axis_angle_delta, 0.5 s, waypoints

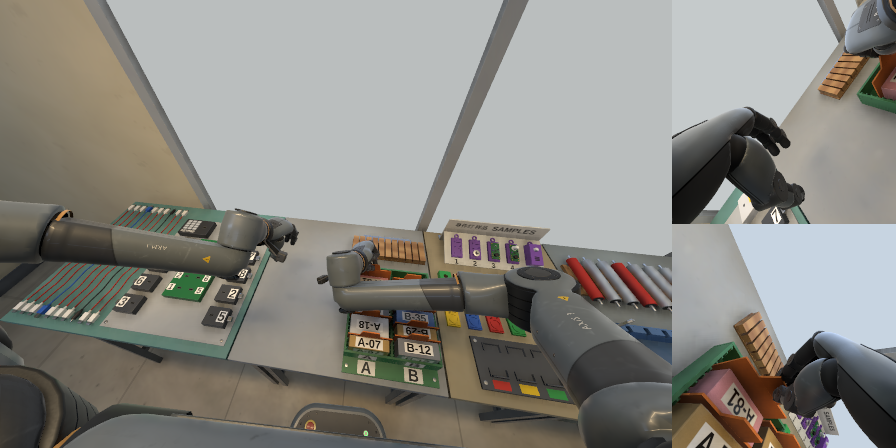R 528 -72 139, 7 -53 -85, 100 2 8, 0, tips 17 40 123, 24 53 125, 6 53 124, -14 43 56. L 512 192 220, 4 13 -99, -94 33 0, 51, tips 17 -13 124, 27 -80 125, 6 -80 125, -13 -40 66. Base. Camera 130 7 743, 68 6 -73, 9 -100 0

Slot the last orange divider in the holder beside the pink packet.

right position: 0.0 -0.5 -1.0; rotation: 0.99 -0.16 -0.01 2.8; thumb: 0.7 3.4 -1.9; index: -0.2 -2.2 -1.1; middle: 0.0 -1.5 -0.9; ring: 0.0 0.0 0.0
left position: 0.0 0.0 0.0; gripper: 5.2; thumb: 0.0 0.1 0.0; index: 0.0 0.0 0.0; middle: 0.0 0.0 0.0; ring: 0.0 0.0 -0.1
base: 0.0 0.0 0.0
